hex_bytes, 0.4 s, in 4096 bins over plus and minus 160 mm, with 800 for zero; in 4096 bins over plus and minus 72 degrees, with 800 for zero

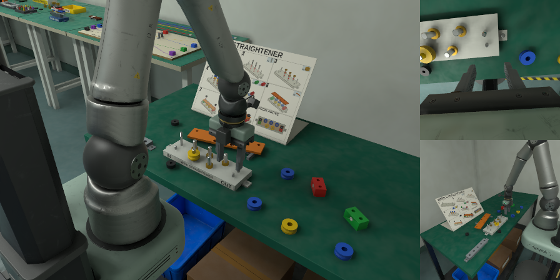R 58 532 728, -1 100 0, 78 1 -62, 52. Base. Camera 627, 1 54 84, 100 -1 0

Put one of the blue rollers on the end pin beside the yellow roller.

75AC0D903800800800867800800800
